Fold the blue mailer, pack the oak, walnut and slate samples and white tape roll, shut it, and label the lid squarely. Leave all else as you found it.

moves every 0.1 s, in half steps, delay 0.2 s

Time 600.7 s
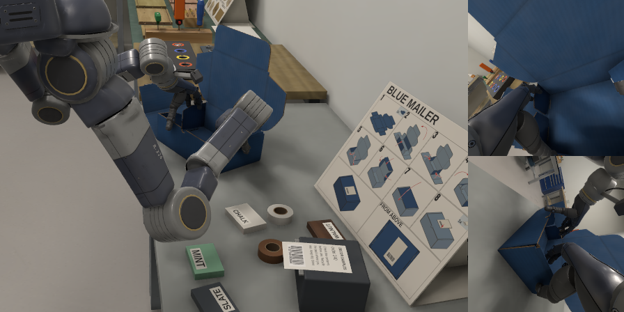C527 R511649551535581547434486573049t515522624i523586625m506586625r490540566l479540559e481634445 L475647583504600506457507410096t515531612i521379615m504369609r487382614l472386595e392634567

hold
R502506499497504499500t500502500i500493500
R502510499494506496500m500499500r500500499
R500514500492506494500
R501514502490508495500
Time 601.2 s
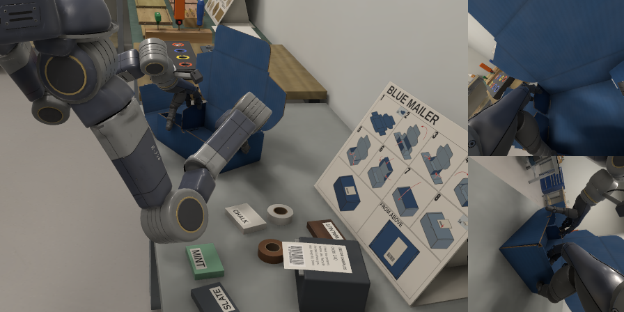C527 R511650551536581547434487574044t515526623i524586625m506582625r490541563l479540557e480634445 L475647583504600507457507410096t515531612i521379615m504369609r487382614l472386595e392634567

R499514503492508494500t500502500i500494500m500498500e507496502
R499512503494506494500i500495500
R498512501494504496500t500502500m500498500
R498516501495502497500t500502500i500496500m500498500
Rt500502500i500496500m500498500
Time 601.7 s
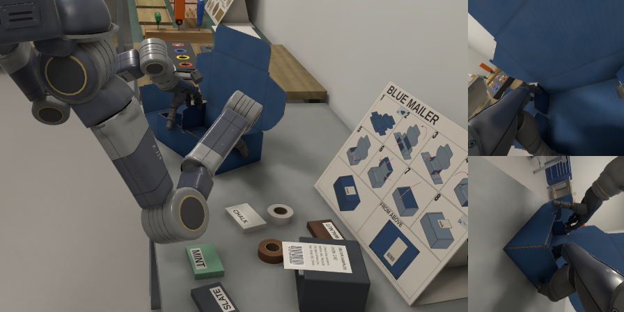C527 R511652551543581539438495579037t515528623i524580625m506580625r490541562l479540557e480634445 L475647583504600507457507410096t515531612i521379615m504369609r487382614l472386595e392634567

Rt500502500m500498500
Rt500502500i499496500m500498500
R500500500500500500500t500503500m500498500 L500500500500500500500
Rt500504499i500495500m500498500
Rt500505499m500497500l500500499
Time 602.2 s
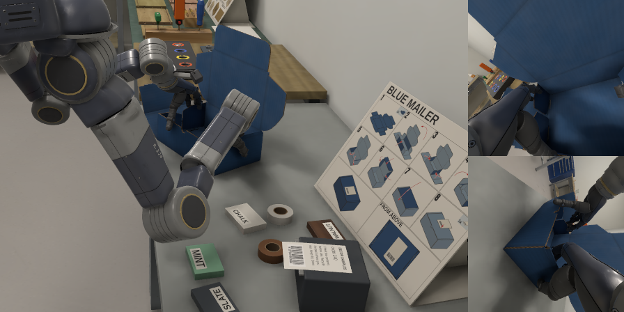C527 R511653551545581537439498579033t515530623i524578625m506578625r490541560l479540557e481634446 L475647583504600506457507410096t515531612i521379615m504369609r487382614l472386595e392634567

Rt500507498i500494499m500497499r500500501
Rt500508498i499493499m500496499
Rt500509498r500500499
Rt501511497i499494499m500497500l501501499
Rt501512497i500493499m500497500
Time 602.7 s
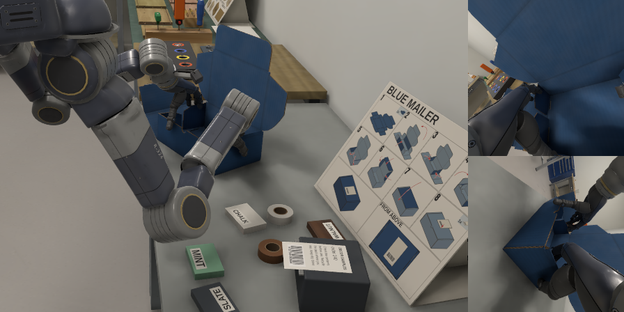C527 R511653552545581537439498579028t515531623i524575625m506573624r490541561l478540556e481634446 L475647583504600507456508410096t515531611i521379615m505371610r487382614l472386595e392634567

Rt501513496i500492499m500497500 L496508499495500504500
Rt501514496i499491499r500500499l500500499 L494514500491500505500
Rt501515495i499490498m500496499
Rt501516495i499489498m500495499l500500499
Rt502517494r500501498l500501498
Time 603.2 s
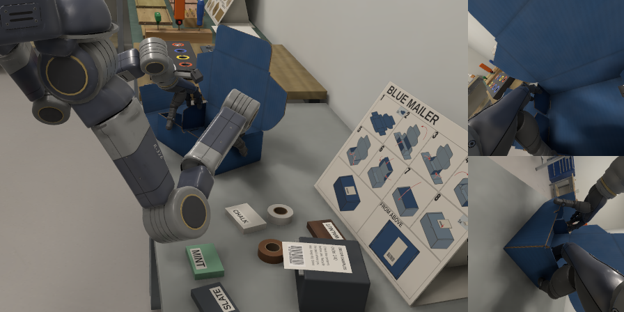C527 R512653551545581537439498579024t515533623i524574625m506570624r490541560l479540555e481634446 L475647583503600506456507410096t515531612i521379615m504369609r487382614l472386595e392634567

Rt502519494i499489498m500495499
Rt502520493i499488498m500494498
Rt503521492
Rt503521492i498487497m500493497
Rt503522491
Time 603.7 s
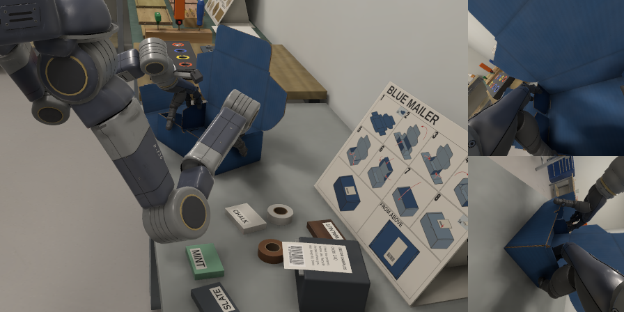C527 R512653551545581537439498579021t515535623i524572625m506569624r490542558l478541553e481634446 L475647583503600506456507410096t515531612i521379615m504369609r487382614l472386595e392634567

Rt503523490m500493497
R496500501t503524490i499487497m500492498r499500499l500500499
R497502497499500503500t504525489i499486496m499492497
R497500497502496506500
R497496497506492506500t504526489i498484496m499489496r500501499
